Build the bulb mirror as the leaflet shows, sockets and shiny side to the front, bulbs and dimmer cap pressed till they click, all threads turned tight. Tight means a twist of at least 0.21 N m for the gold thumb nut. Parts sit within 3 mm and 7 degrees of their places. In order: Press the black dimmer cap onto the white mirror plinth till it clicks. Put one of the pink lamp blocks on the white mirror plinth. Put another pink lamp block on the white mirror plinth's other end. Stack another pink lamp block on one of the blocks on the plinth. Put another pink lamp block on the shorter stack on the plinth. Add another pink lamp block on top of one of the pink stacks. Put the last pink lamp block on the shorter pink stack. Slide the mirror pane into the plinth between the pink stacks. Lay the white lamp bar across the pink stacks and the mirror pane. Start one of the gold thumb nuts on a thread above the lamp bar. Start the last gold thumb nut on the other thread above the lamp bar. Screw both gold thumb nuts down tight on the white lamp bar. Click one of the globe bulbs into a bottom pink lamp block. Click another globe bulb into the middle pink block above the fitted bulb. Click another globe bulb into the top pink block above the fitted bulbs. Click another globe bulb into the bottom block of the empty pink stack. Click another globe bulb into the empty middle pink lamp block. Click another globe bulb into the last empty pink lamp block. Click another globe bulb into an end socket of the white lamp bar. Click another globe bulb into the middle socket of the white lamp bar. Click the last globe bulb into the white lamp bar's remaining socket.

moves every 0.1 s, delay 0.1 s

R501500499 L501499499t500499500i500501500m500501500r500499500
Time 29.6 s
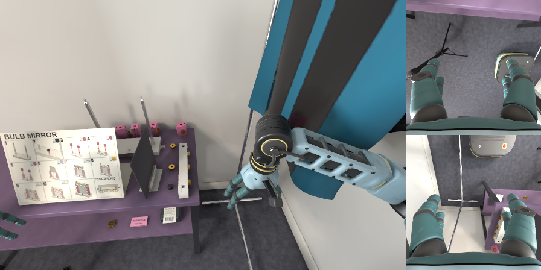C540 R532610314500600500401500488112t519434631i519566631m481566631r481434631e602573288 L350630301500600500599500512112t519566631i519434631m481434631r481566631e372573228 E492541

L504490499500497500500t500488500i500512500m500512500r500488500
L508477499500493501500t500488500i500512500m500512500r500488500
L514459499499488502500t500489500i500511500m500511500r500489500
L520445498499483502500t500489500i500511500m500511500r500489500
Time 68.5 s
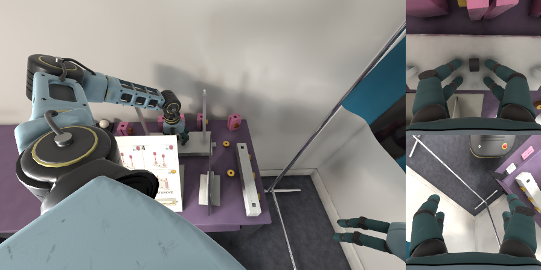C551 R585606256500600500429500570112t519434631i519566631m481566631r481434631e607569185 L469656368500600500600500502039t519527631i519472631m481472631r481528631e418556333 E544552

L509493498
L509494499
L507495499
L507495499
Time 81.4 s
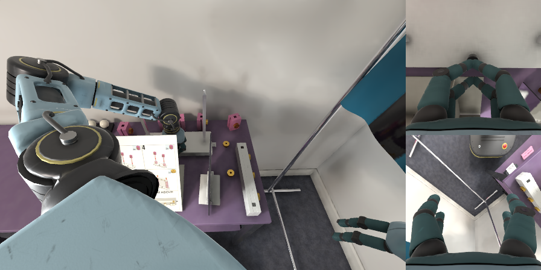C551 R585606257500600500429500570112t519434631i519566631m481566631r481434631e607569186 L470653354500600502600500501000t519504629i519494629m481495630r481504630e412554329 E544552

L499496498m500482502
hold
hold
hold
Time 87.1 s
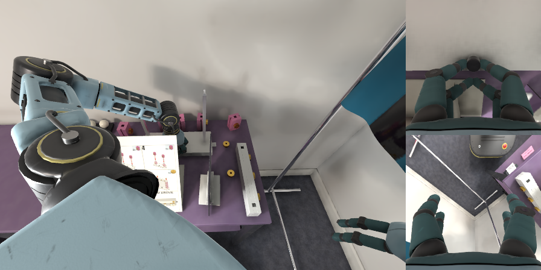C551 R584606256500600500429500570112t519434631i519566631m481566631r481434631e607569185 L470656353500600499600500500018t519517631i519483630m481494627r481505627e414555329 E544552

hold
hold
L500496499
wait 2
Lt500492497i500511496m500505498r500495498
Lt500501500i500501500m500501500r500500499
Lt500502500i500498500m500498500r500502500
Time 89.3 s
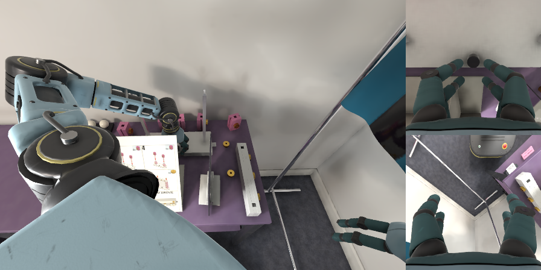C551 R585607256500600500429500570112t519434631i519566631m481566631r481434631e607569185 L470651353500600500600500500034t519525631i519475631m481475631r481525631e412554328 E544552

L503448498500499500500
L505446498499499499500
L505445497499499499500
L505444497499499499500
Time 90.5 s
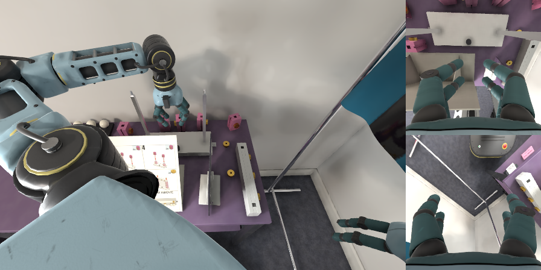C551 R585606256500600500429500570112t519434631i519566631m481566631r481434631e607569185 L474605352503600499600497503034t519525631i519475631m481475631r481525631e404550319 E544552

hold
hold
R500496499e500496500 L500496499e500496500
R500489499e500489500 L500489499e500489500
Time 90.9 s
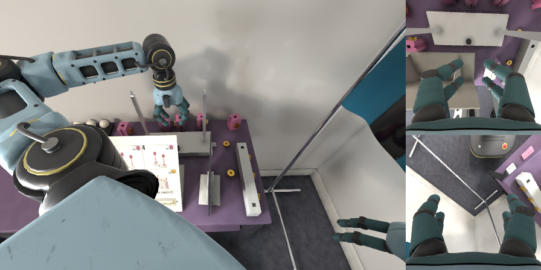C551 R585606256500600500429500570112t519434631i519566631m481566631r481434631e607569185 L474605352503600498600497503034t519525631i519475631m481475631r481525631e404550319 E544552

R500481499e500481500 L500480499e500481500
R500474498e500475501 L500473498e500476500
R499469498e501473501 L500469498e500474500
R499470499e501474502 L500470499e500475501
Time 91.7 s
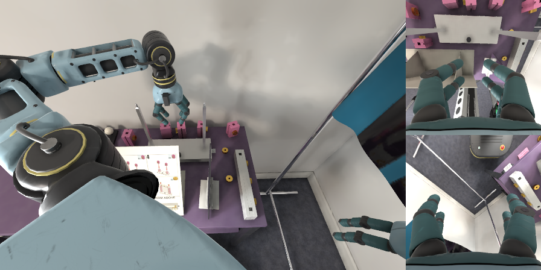C551 R585605256500600500429500570112t519434631i519566631m481566631r481434631e607570186 L474603352503600499600497503034t519525631i519475631m481475631r481525631e404551319 E544552

R500475498e500475500 L499475499e500475500
R500476498e500476500 L499476499e500475500
R499478499e500477500 L500477499e500476501
R499477499e500477501 L500476499e500476501
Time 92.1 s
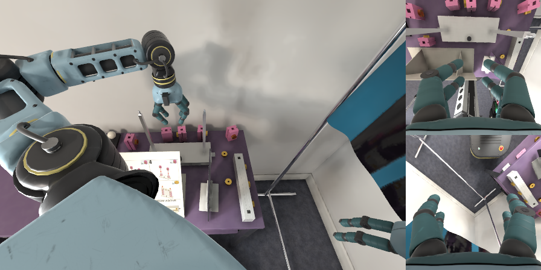C551 R585605256500600500429500570112t519434631i519566631m481566631r481434631e607569186 L474603352503600498600497503034t519525631i519475631m481475631r481525631e404551319 E544552

R500477499e500477500 L500477499e500477501
R500481499e499478499 L500482498e500477500
Re499485499 L500489498e500484500
hold
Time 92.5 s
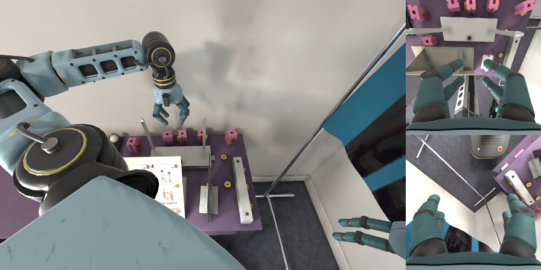C551 R585606256500600500429500570112t519434631i519566631m481566631r481434631e607570186 L474605352503600498600497503034t519525631i519475631m481475631r481525631e404551319 E544552

hold
R500499498
hold
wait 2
B501505506
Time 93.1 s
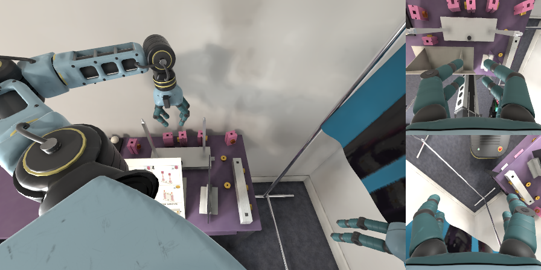C551 R585607256500600500429500570112t519434631i519566631m481566631r481434631e607569185 L474606352503600498600497503034t519525631i519475631m481475631r481525631e404550319 E544552

B502514517
B503526531
B504537544
B504546555
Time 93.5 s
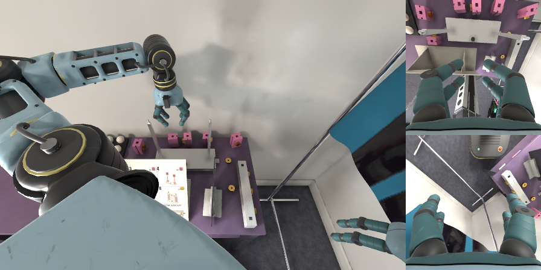C551 R584607257499600500429499571112t519434631i519566631m481566631r481434631e605569187 L474605353502600499600498503034t519525631i519475631m481475631r481525631e402550322 E544552

B505552563
B505557568
B505560571
B505560572
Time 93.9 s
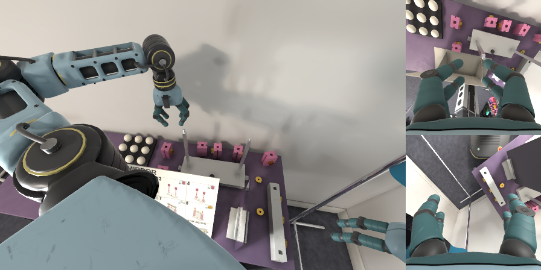C551 R584607256500600500429500570112t519434631i519566631m481566631r481434631e607569185 L474606352503600498600497503034t519525631i519475631m481475631r481525631e403550319 E544552

B505558570
B504553565
B504547557
B504539547
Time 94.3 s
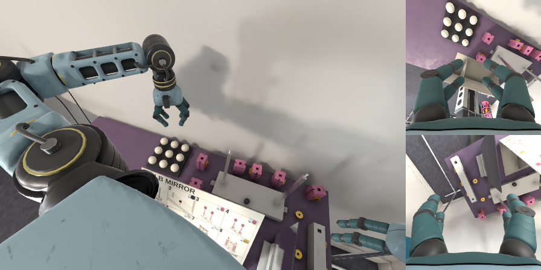C551 R585607256500600499429500570112t519434631i519566631m481566631r481434631e607569184 L474606352503600498600497503034t519525631i519475631m481475631r481525631e404550318 E544552

B503529535
B502518522
hold
hold
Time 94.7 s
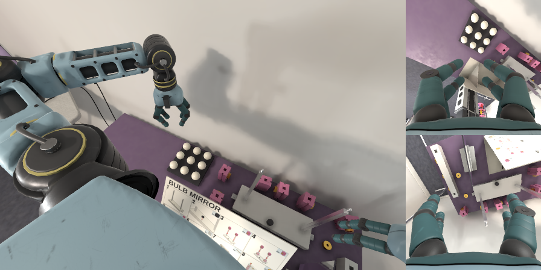C551 R585606255500600499429501570112t519434631i519566631m481566631r481434631e608569183 L475606351503600498600497503034t519525631i519475631m481475631r481525631e405550318 E544552

B500500500
E490500
E466500
E432500
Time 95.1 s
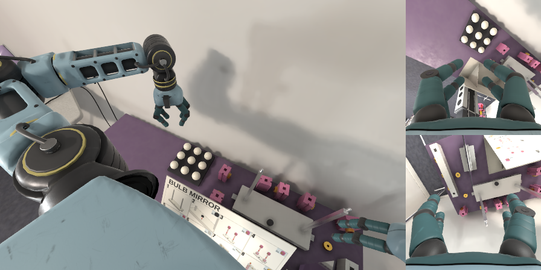C551 R584607257500600500429500570112t519434631i519566631m481566631r481434631e606569187 L473605352503600499600497503034t519525631i519475631m481475631r481525631e402550320 E543552

E400500
E378500
E372500
E383500
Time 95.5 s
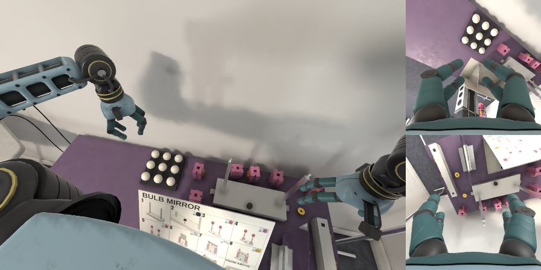C551 R571607285500600500409500541112t519434631i519566631m481566631r481434631e617569226 L434606337503600499593497537034t519525631i519475631m481475631r481525631e380550282 E523552

E411500
hold
hold
hold
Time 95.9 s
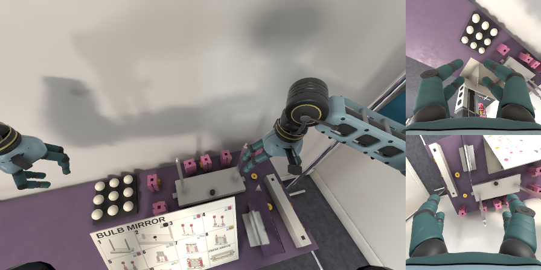C551 R543607311500600500400500501112t519434631i519566631m481566631r481434631e609569276 L397605302503600501569497572034t519525631i519475631m481475631r481525631e369550229 E499552

hold
hold
hold
hold
R489500508501499500500t500508500i500492500m500492500r500508500
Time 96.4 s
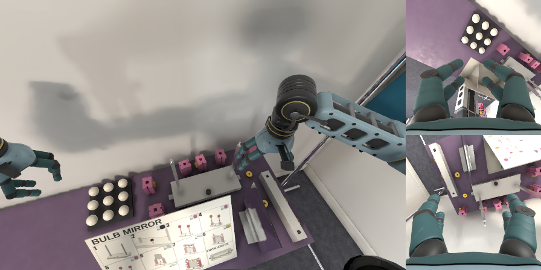C551 R541607312500600500400500498112t519434631i519566631m481566631r481434631e607569280 L395605299503600501567497574034t519525631i519475631m481475631r481525631e370550226 E498552

R477500519503498501500t500512500i500488500m500488500r500512500
R462500532505496502500t500511500i500489500m500489500r500511500
R451501541506495503500t500511499i500490499m500490499r500511499
R445505545507495504500t500511500i500489500m500489500r500511500
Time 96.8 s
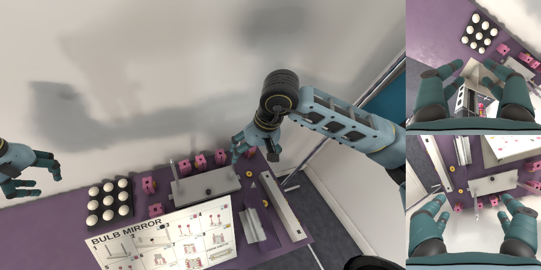C551 R532607320499600503400499495092t519446631i519554632m481554632r481446632e601571286 L395605299503600501567497574034t519525631i519475631m481475631r481525631e369550226 E498552

R443511546509494504500t500511500i500489500m500489500r500511500
R447522543511493504500t500505500i500488500m500488500r500512500
R452534539513492504500t500505500i500496500m500496500r500504500
R461549532514491505500t500505500i500496500m500496500r500504500
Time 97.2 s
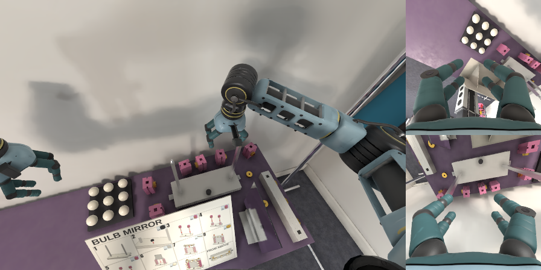C551 R513612336495599512401497487068t519457631i519542631m481542631r481458631e585573296 L395606299503600501567497574034t519525631i519475631m481475631r481525631e370550225 E498552

R470560525515490505500i500494500m500494500r500506500
R480569517515490504500t500516498i500474496m500474496r500526496
R487573510514491504500t500506499i500491499m500491499r500509499
R492576505514492503500t500497500i500505500m500505500r500495500
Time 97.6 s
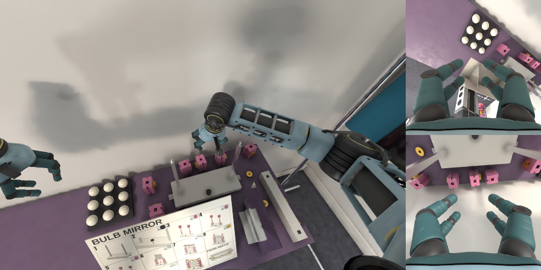C551 R503633346489596526403496476043t519469630i519528630m481528630r481472630e577580296 L395605299503600501567497574034t519525631i519475631m481475631r481525631e370550225 E498552

R495576502514492503500i500512501m500512501e496527484
R496573502514492502500e494525484
R497567501512492502500e491523485
R497555500510494502500e489520487
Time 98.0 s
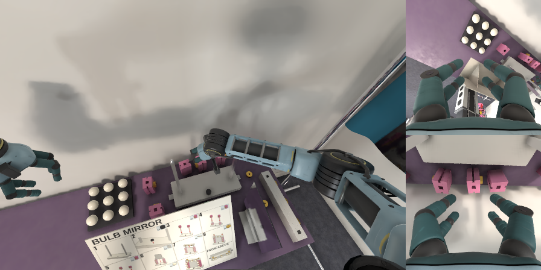C551 R500659348484591539406498466058t519462631i519537631m481537631r481463631e575589291 L395605299503600501567497574034t519525631i519475631m481475631r481525631e370550226 E498552

R499541499508495502500
R499524499
R501511499
hold
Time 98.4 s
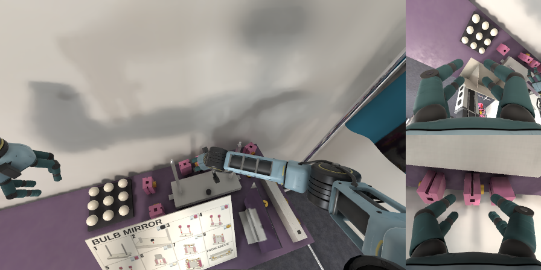C551 R499672349481587546408500461059t519462631i519538631m481538631r481462631e572595288 L395606299503600501567497574034t519525631i519475631m481475631r481525631e370550226 E498552

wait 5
R502499499
hold
hold
R501499499
hold
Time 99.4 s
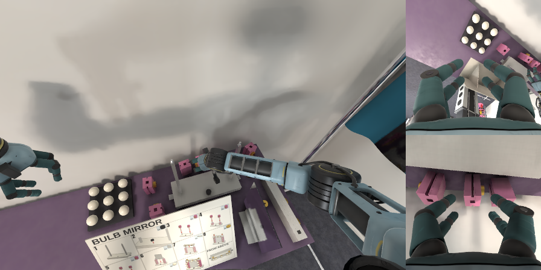C551 R500672349480587546408500461059t519462631i519538631m481538631r481462631e572596287 L395606299503600501567497574034t519525631i519475631m481475631r481525631e370550226 E498552

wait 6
R500507504500501500500
R498516509
R496522512501501500500
R496523512
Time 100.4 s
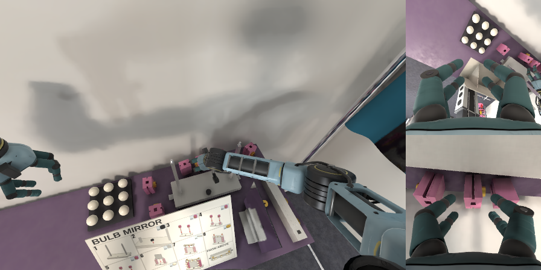C551 R499676351481587546408500462059t519462631i519538631m481538631r481462631e570596287 L395606299503600501567497574034t519525631i519475631m481475631r481525631e370550226 E498552

R496521511
R497518509
R498512506
hold
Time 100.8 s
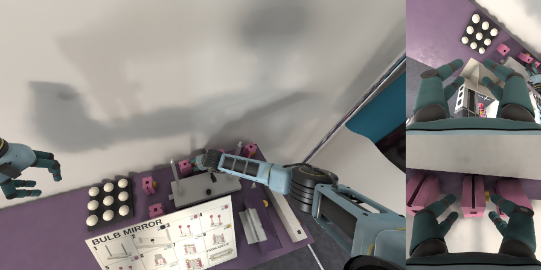C551 R498683355481586547408500462059t519462631i519538631m481538631r481462631e562598287 L395606299503600501567497574034t519525631i519475631m481475631r481525631e370550226 E498552

hold
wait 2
Rt500505500i500495500m500495500r500505500
hold
Rt500505500i500495500m500495500r500505500
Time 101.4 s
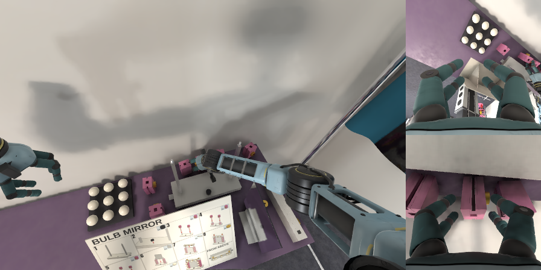C551 R497684355481586547407500462058t519463631i519537631m481537631r481463631e559598287 L395606299503600501567497574034t519525631i519475631m481475631r481525631e370550226 E498552

Rt500505500i500495500m500495500r500505500
Rt500505500i500495500m500495500r500505500
Rt500505500i500495500m500495500r500505500
Rt500505500i500495500m500495500r500505500
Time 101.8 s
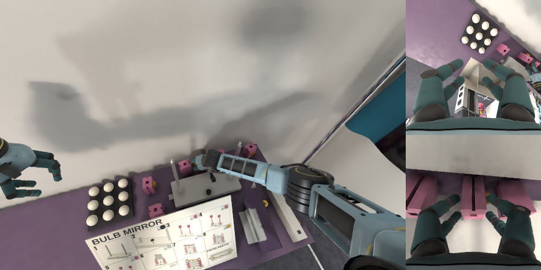C551 R497684355481586547407500462045t519470631i519531631m481531631r481469631e559598287 L395606299503600501567497574034t519525631i519475631m481475631r481525631e370550226 E498552

Rt500505500i500495500m500495500r500505500
Rt500505500i500495500m500495500r500505500
Rt500501500i500499500m500499500r500501500
Rt500508497i500486496m500487496r500513496
Rt500516495i500474491m500474491r500525491
Rt500522492i500466486m500467486r500533486
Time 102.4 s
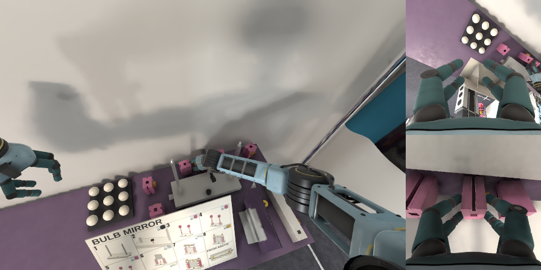C551 R497684355481586547407500462035t519475631i519526631m481526631r481475631e559598287 L395606299503600501567497574034t519525631i519475631m481475631r481525631e370550226 E498552

hold
Ri500468486
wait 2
R501486499
R501472499
R501457499500500499500e522486510
R502449499499498499500e524482512
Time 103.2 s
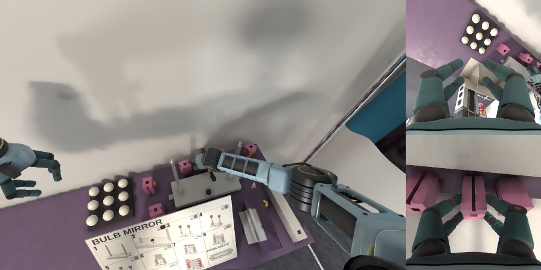C551 R497680355481586547407500462034t519476630i519526631m481525631r481475631e562598288 L395606299503600501567497574034t519525631i519475631m481475631r481525631e370550226 E498552

R502442498499495499500e525478514
R503438498498492498500
R504434497497488498500
R506431496497484497500
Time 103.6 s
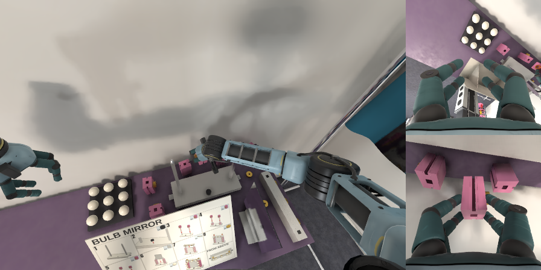C551 R498662355480587545409501458034t519476630i519526631m481525631r481475631e571591292 L395606299503600501567497574034t519525631i519475631m481475631r481525631e370550226 E498552

R507429495497481497500
R507428495497479497500e521464512
R508428494496478497500
R510429492496477497500
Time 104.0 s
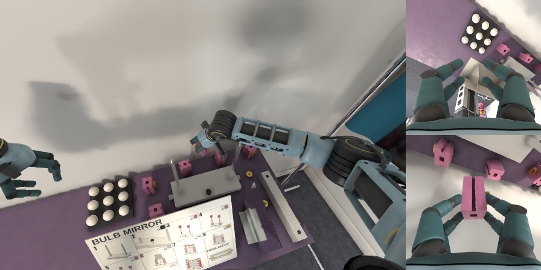C551 R500638353475589537420502441034t519476630i519526631m481525631r481475631e580580295 L395606299503600501567497574034t519525631i519475631m481475631r481525631e370550225 E498552

R516431487497474498500
R522436481497471499500
R529445475497469500500
R535455470497467500500
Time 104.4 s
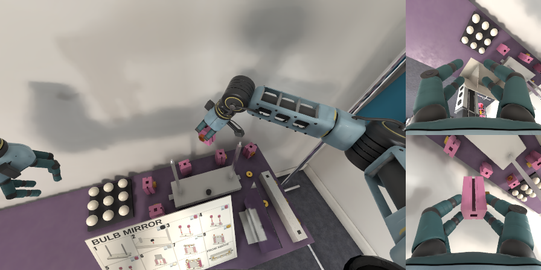C551 R504614349468591525440502420034t519476630i519526631m481525631r481475631e588569296 L395606299503600501567497574034t519525631i519475631m481475631r481525631e370550225 E498552

R540467466498467501500
R544477462499466503500
R548486459499466504500
R550493457499467505500
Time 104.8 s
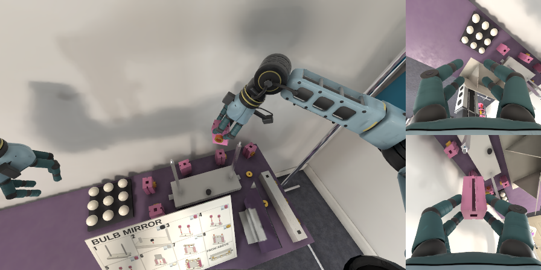C551 R514602340461591512470500404034t519476630i519526631m481525631r481475631e600564289 L395605299503600501567497574034t519525631i519475631m481475631r481525631e370550225 E498552

R548497458499469506500
R544499461500472506500
R536499469500477506500
R527500477500483505500
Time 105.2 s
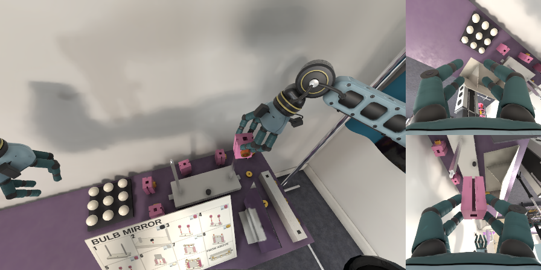C551 R532600323454588494512499401034t519476630i519526631m481525631r481475631e612562275 L395605299503600501567497574034t519525631i519475631m481475631r481525631e369550226 E498552

R515500486
R507500493
R502499497500498500500
hold
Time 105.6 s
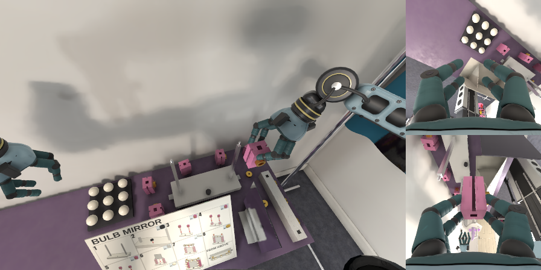C551 R538600317451586487526500404034t519476630i519526631m481525631r481475631e616560268 L395605299503600501567497574034t519525631i519475631m481475631r481525631e369550226 E498552

hold
hold
hold
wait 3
R497500510499500500500
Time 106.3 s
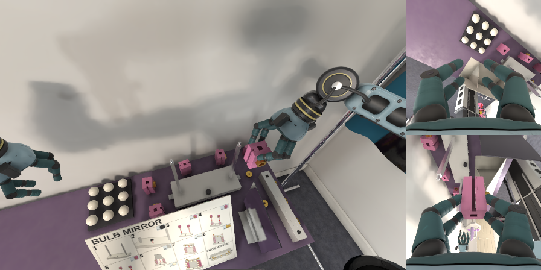C551 R538600317452587487527500404034t519476630i519526631m481525631r481475631e617560268 L395605299503600501567497574034t519525631i519475631m481475631r481525631e369550226 E498552

R494501521
R490501531
R488501536
R488501537500500500500
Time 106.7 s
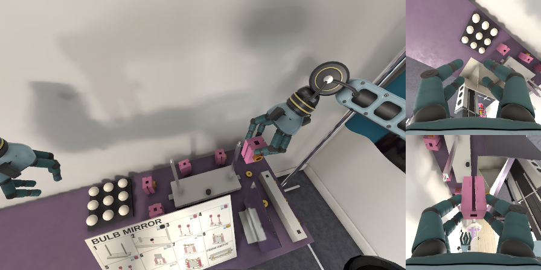C551 R537600323452586485528499404034t519476630i519526631m481525631r481475631e613562274 L395605299503600501567497574034t519525631i519475631m481475631r481525631e369550226 E498552

R489501536500500500500
R491505529
R493510521500500500500
R496514512
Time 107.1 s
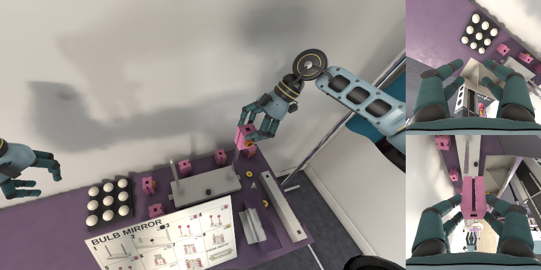C551 R533601336452586484528498404034t519476630i519526631m481525631r481475631e605565283 L395605299503600501567497574034t519525631i519475631m481475631r481525631e370550225 E498552

R499515505
R500514500
R501514498
R501514498
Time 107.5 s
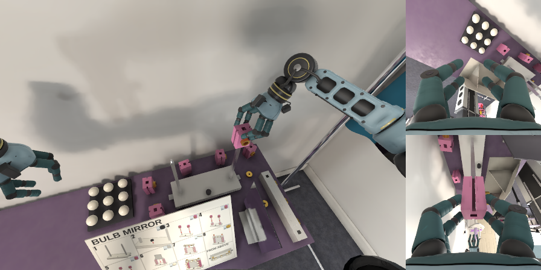C551 R532606339452586484528498404034t519476630i519526631m481525631r481475631e603567285 L395605299503600501567497574034t519525631i519475631m481475631r481525631e370550225 E498552

R501513499
R501509499
hold
hold
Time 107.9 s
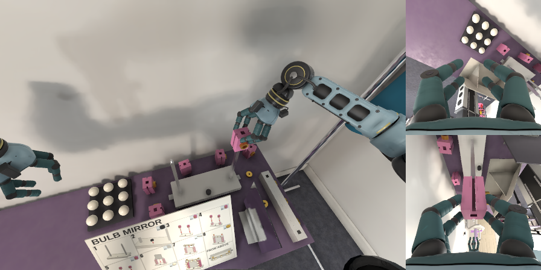C551 R532611339452586484528498404034t519476630i519526631m481525631r481475631e603568285 L395605299503600501567497574034t519525631i519475631m481475631r481525631e370550226 E498552

hold
R500512499e499501501
R500525499
R501540499
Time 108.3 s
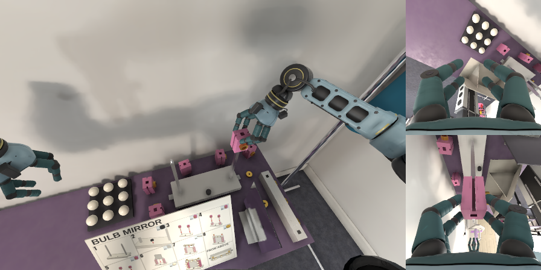C551 R532613339452586484528498404034t519476630i519526631m481525631r481475631e603568285 L395605299503600501567497574034t519525631i519475631m481475631r481525631e370550226 E498552

R501548499
R501555499
R501558500
R501559500501500500500
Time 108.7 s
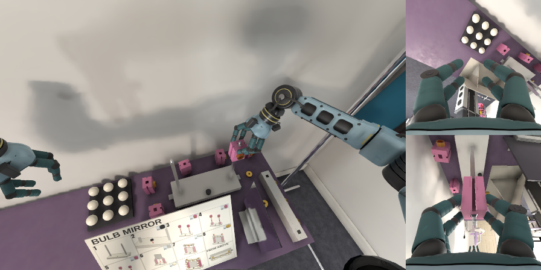C551 R532630339452586484528498404034t519476630i519526631m481525631r481476631e601573284 L395605299503600501567497574034t519525631i519475631m481475631r481525631e369550226 E498552

R501559500
R501559499
R501559499t500519493i500467485r500530487
R501559499
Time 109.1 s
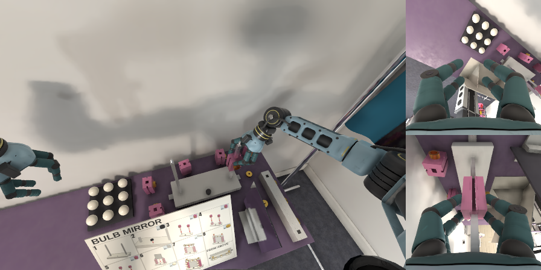C551 R532648339451586484529499404034t519476630i519526631m481525631r481476631e597581285 L395605299503600501567497574034t519525631i519475631m481475631r481525631e369550226 E498552

R501556499
R501549499
R501539499
R501528499
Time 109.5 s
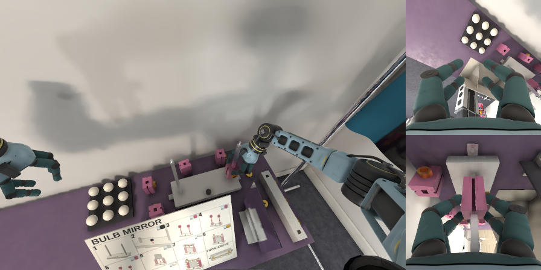C551 R532670339451586484529498404034t519476630i519526631m481525631r481476631e589588285 L395605299503600501567497574034t519525631i519475631m481475631r481525631e370550226 E498552

R501519499
R501511499
hold
hold
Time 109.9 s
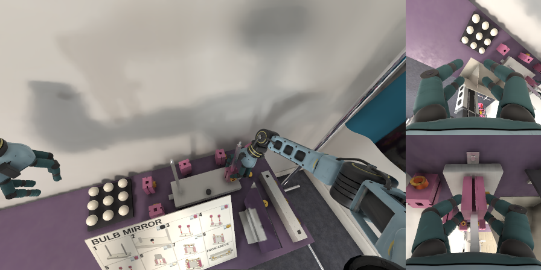C551 R532676339451586484528499404034t519476630i519526631m481525631r481476631e584592285 L395605299503600501567497574034t519525631i519475631m481475631r481525631e370550226 E498552

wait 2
Rt500510497i500483494m500483494r500516495
Rt500499500i500499500m500499500r500499500
Rt500498500i500502500m500502500r500498500
Rt500496500i500504500m500504500r500496500
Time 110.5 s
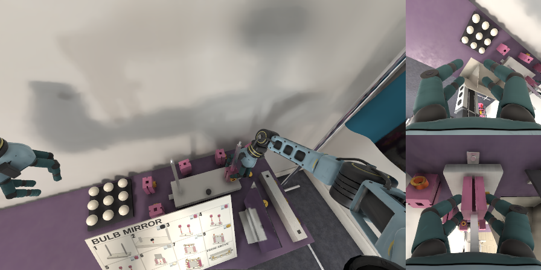C551 R532676339452586485528499404036t518474630i519527631m481527631r481474631e584592286 L395605299503600501567497574034t519525631i519475631m481475631r481525631e370550226 E498552

Rt500490500i500510500m500510500r500490500
Rt500489501i500510500m500510500r500490500
Rt500493501i500506500m500507500
Rm500502500r500497500
